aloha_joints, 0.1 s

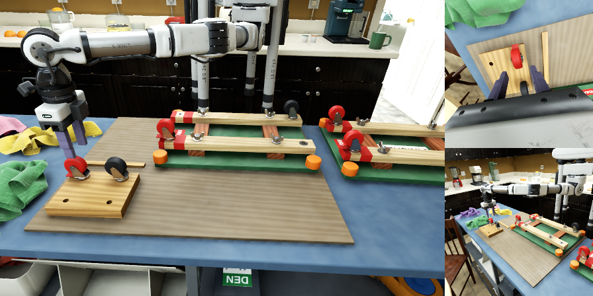R joints 28 98 96 49 79 90 27, 649 -545 925, -1 -1 -100, -97 25 1, 46. Torso joints 613. Base. Camera 1240 -329 1263, -82 19 -54, 22 98 2
[0.494, 1.710, 1.680, 0.862, 1.386, 1.575, 0.469, 0.42, 0.613, 0.000, 0.000, 0.000]

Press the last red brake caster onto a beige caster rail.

[0.490, 1.708, 1.683, 0.871, 1.390, 1.568, 0.465, 0.42, 0.613, 0.000, 0.000, 0.000]
